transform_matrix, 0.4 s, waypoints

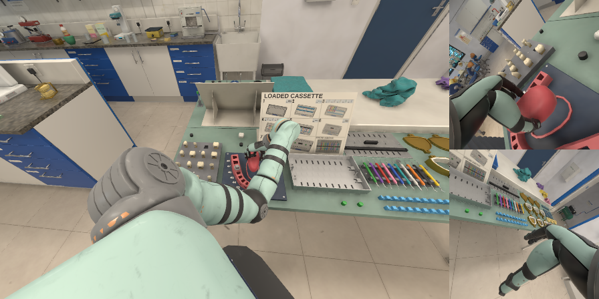R 439 -225 1040, 0 0 -100, 100 0 0, 81, tips 13 -10 103, 18 89 104, 3 90 105. L 436 355 876, 0 1 -100, 71 -70 -1, 29, tips 12 -10 104, 12 -67 105, 5 -38 53. Base. Head 52 45. Camera 79 64 1430, 39 55 -74, 78 -62 -5
right matrix: 0.000 1.000 -0.002 0.439 1.000 0.000 -0.001 -0.225 -0.001 -0.002 -1.000 1.040; gripper: 0.081; thumb: 0.013 -0.010 0.103; index: 0.018 0.089 0.104; middle: 0.003 0.090 0.105
left matrix: 0.702 0.712 -0.004 0.436 0.712 -0.702 0.007 0.355 0.002 -0.008 -1.000 0.876; gripper: 0.029; thumb: 0.012 -0.010 0.104; index: 0.012 -0.067 0.105; middle: 0.005 -0.038 0.053
base: 0.000 0.000 0.000
head: 0.899 0.784

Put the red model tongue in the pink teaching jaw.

right matrix: 0.000 1.000 -0.002 0.439 1.000 0.000 -0.002 -0.225 -0.002 -0.002 -1.000 1.040
left matrix: 0.696 0.718 0.007 0.436 0.718 -0.696 0.008 0.357 0.011 -0.001 -1.000 0.848; gripper: 0.014; thumb: 0.013 -0.029 0.101; index: 0.014 -0.048 0.102
head: 0.898 0.784
